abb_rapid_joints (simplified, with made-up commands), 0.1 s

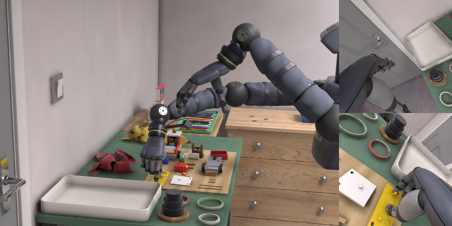R joints 91 -3 -111 32 -39 59 118, 664 65 880, 0 0 -100, 12 99 0, 15, tips 15 25 125, 15 66 126, 7 43 72, -10 40 63, -21 40 57. L joints 121 66 -80 91 88 -95 25, 520 390 1200, 0 0 -100, -100 0 0, 96, tips 15 12 123, 21 -106 124, 4 -106 125, -13 -107 122, -28 -104 102. Torso joints 620. Camera 533 1865 1550, 5 -97 -24, -100 -6 2
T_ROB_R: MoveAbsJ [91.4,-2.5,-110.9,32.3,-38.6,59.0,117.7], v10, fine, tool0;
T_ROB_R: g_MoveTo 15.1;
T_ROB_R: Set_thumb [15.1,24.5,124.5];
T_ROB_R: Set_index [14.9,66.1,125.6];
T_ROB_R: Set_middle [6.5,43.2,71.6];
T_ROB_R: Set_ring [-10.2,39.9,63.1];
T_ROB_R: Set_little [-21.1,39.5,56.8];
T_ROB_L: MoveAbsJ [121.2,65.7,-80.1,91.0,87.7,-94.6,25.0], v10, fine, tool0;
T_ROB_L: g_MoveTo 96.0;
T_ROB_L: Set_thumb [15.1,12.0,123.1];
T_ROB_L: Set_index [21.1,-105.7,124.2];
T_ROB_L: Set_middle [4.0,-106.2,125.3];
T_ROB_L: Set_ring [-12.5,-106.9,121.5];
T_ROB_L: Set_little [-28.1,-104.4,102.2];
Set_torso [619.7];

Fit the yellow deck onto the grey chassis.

T_ROB_R: MoveAbsJ [91.8,-2.5,-110.8,32.3,-38.5,59.3,117.9], v20, fine, tool0;
T_ROB_R: g_MoveTo 0.5;
T_ROB_R: Set_thumb [15.8,32.5,122.9];
T_ROB_R: Set_index [15.9,58.2,123.7];
T_ROB_R: Set_middle [6.5,43.2,68.6];
T_ROB_R: Set_ring [-10.3,39.9,61.1];
T_ROB_R: Set_little [-21.2,39.5,54.9];
